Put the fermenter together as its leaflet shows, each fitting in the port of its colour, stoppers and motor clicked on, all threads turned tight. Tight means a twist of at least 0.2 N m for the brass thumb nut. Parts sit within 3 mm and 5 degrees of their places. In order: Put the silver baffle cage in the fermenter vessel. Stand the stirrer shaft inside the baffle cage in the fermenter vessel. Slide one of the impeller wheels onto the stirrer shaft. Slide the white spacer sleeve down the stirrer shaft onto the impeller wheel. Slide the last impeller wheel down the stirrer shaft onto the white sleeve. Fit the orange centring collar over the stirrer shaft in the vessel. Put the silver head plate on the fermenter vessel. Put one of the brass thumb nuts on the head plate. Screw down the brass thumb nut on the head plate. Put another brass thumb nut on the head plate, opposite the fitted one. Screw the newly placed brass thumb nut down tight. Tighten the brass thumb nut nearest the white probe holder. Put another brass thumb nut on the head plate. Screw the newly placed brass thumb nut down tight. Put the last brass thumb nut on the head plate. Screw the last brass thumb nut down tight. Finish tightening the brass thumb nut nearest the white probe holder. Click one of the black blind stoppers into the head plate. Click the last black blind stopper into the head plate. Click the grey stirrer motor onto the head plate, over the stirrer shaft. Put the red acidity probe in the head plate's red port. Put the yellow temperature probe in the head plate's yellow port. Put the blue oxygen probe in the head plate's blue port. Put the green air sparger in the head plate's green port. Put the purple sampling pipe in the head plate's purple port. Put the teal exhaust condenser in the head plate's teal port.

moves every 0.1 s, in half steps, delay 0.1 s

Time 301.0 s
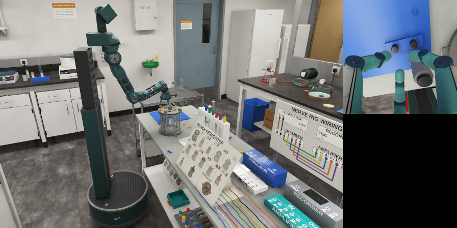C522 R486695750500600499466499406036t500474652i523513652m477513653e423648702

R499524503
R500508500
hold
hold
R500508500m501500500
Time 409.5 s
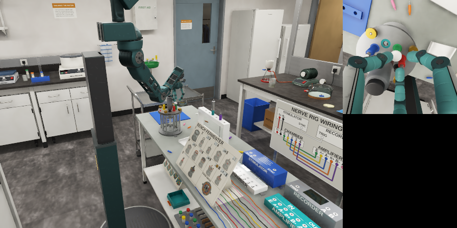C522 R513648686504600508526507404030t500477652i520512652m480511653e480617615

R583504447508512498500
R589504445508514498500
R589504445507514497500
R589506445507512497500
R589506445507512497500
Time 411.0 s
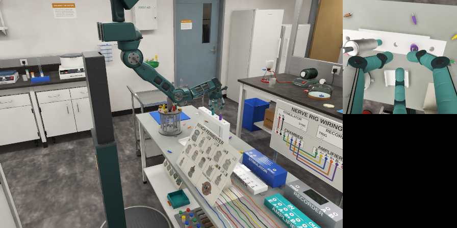C522 R582651644517595524498525403030t500477652i520512652m480511653e509607592

R524514484
R510516493
R502514499
R498508501
hold
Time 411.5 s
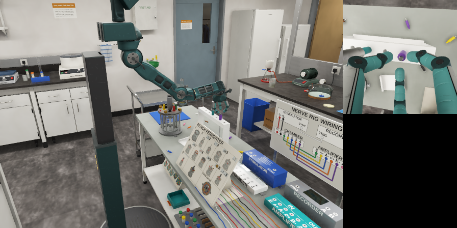C522 R585655642519595524496525403030t500477652i520512652m480511653e511606591

hold
R500502500
R501510502
R501520502
R500532500
R500536500
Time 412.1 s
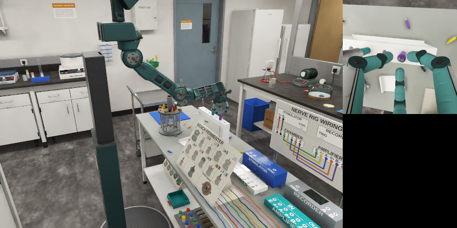C522 R585658642519595524496525403030t500477652i520512652m480511653e511605591

R500530500
R500520500501500497500
hold
R498504501500500500500
R500500500
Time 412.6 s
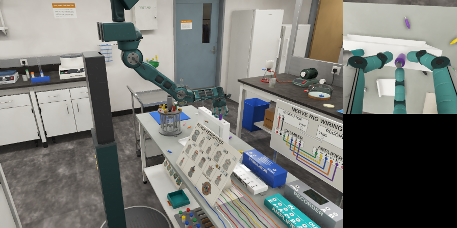C522 R586663642520595524497526403030t500477652i520512652m480511653e511606591

hold
hold
hold
Rt500505500i496498500m505497500
hold
Rt500505500i496497500m505497500
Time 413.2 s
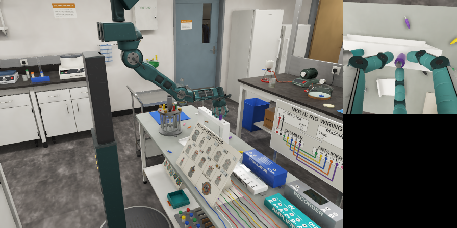C522 R585664642519595524497525403023t500481652i518510653m483510653e511605591

Rt500505500i495497500m505497499
Rt500505500m505497499
Rt500501500i495497500m501499500
Rt500507496i490494494m510494494
Rt500515491i481489487m520489487
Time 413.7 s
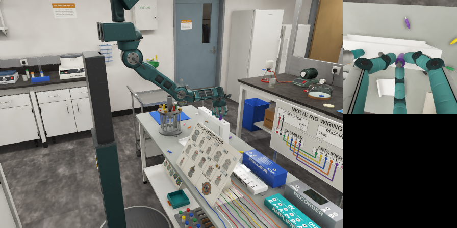C522 R585663642519595524497525403016t500484653i514508653m486508653e511605591

Rt500516492i481489487m521488487
Rt500514493i482490489m518489489
R501488502
R501468502
R500440500
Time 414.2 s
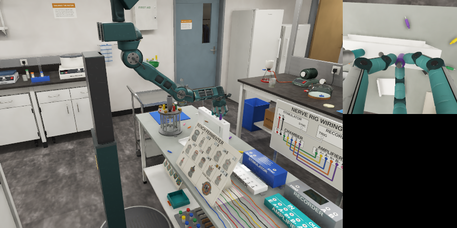C522 R586661642519595524496525403014t500485652i514508652m487507652e511606591

R500414500
R500396500t500516492i480488487m520488487
R498390501t500518490i477487485m523487485
R500392500t500520489i475486483m525485483
R500394500
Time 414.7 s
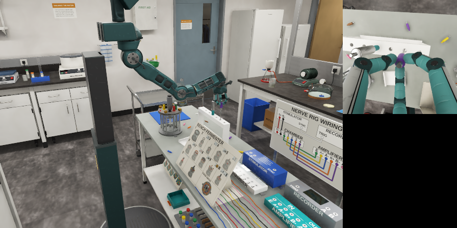C522 R585635642520595524497525403013t500485652i514508652m488507652e513603592

R498410501m524486483
R494436501500502500500
R477464502500512500500
R451484503500522500500
R425494505499530503500
